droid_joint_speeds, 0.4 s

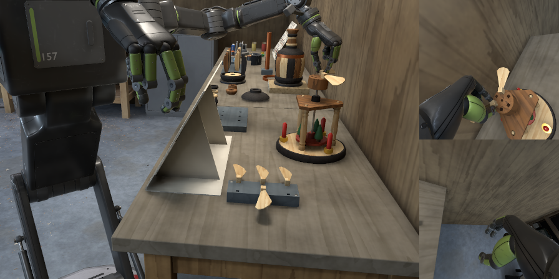R joints 101 21 -84 97 -112 81 -116, 523 5 320, 0 1 -100, 97 23 0, 45, tips 15 17 124, 24 77 126, 6 77 125, -10 40 66, -22 40 59. L joints 111 113 -91 87 86 -71 -10, 285 689 259, 0 1 -100, -95 -31 0, 1, tips 15 -34 124, 16 -57 126, 7 -44 67, -10 -41 59, -22 -40 54. Torso joints 453. Base. Camera 1004 -238 464, -76 54 -36, 57 82 1

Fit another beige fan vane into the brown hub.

[0.00, 0.00, 0.00, 0.00, 0.00, 0.00, 0.00, 0.53, 0.000, 0.000, 0.000, 0.000, 0.000, 0.000, 0.000, 0.000, 0.000, 0.000, 0.000, 0.000, 0.000, 0.000, 0.000, 0.00, 0.01, 0.00, 0.01, 0.00, 0.00, 0.00, 0.99, -0.003, 0.020, 0.005, -0.003, -0.021, 0.006, 0.000, 0.000, 0.000, 0.000, 0.000, 0.000, 0.000, 0.000, 0.000, 0.000, 0.000, 0.000, 0.000]
